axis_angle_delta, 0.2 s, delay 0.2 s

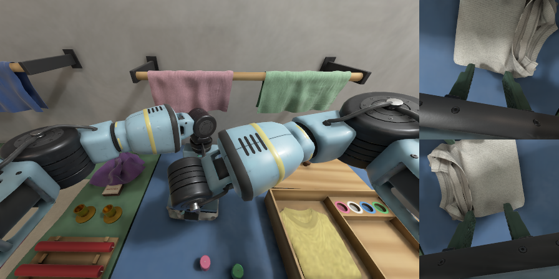R 417 39 69, 26 1 -96, -7 -100 -3, 46. L 537 32 67, -11 3 -99, 6 100 2, 46. Base. Head 0 38. Camera 215 2 481, 79 0 -61, 0 -100 0

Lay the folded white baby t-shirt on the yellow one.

right position: 0.2 -4.4 -0.9; rotation: 0.98 -0.19 0.00 6.9; gripper: 3.8
left position: -0.7 -4.4 -0.9; rotation: 0.99 0.13 -0.01 7.1; gripper: 3.9
base: 0.0 0.0 0.0
head: 0.0 0.1
